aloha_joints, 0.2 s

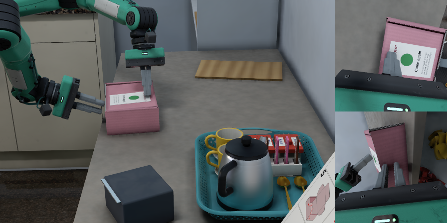R joints 108 3 -130 117 -160 79 41, 585 53 854, 90 20 -38, -37 -8 -93, 14. L joints 97 28 -100 75 111 -65 -35, 721 88 889, 9 -40 -91, -98 -21 -1, 0. Torso joints 509. Base. Camera 943 -1330 1460, -11 91 -41, 99 10 -3
[1.694, 0.494, -1.745, 1.316, 1.936, -1.131, -0.615, 0.00, 1.888, 0.059, -2.262, 2.042, -2.789, 1.372, 0.715, 0.13, 0.509, 0.000, 0.000, 0.000]

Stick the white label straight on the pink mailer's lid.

[1.689, 0.491, -1.749, 1.311, 1.933, -1.129, -0.618, 0.01, 1.888, 0.059, -2.262, 2.038, -2.787, 1.368, 0.714, 0.13, 0.508, 0.000, 0.000, 0.000]
